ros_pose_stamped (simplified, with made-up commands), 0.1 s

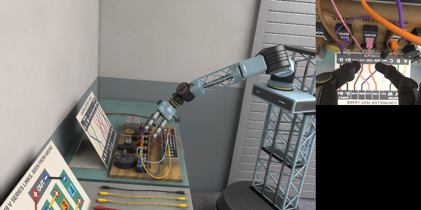R 919 -33 963, 64 -23 -74, 36 93 2, 31, tips 0 -29 176, 30 125 157, 0 25 178, -30 124 157. Base. Camera 1511 1387 1612, -39 -86 -32, -92 38 8
pose: {position: {x: 0.9187, y: -0.0331, z: 0.9634}, orientation: {x: 0.176, y: 0.915, z: -0.057, w: 0.359}}
gripper: {position: 0.0308}
thumb: {thumb_x: 0.0000, thumb_y: -0.0292, thumb_z: 0.1760}
index: {index_x: 0.0303, index_y: 0.1248, index_z: 0.1570}
middle: {middle_x: 0.0000, middle_y: 0.0249, middle_z: 0.1782}
ring: {ring_x: -0.0303, ring_y: 0.1244, ring_z: 0.1570}
base: {forward: 0.0000, left: 0.0000, turn_left: 0.000}

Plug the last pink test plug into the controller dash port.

pose: {position: {x: 0.8809, y: -0.0264, z: 1.0131}, orientation: {x: 0.171, y: 0.918, z: -0.057, w: 0.354}}
gripper: {position: 0.0284}
thumb: {thumb_x: 0.0000, thumb_y: -0.0266, thumb_z: 0.1761}
index: {index_x: 0.0303, index_y: 0.1247, index_z: 0.1571}
middle: {middle_x: 0.0000, middle_y: 0.0247, middle_z: 0.1782}
ring: {ring_x: -0.0303, ring_y: 0.1250, ring_z: 0.1564}
base: {forward: 0.0001, left: 0.0000, turn_left: 0.000}
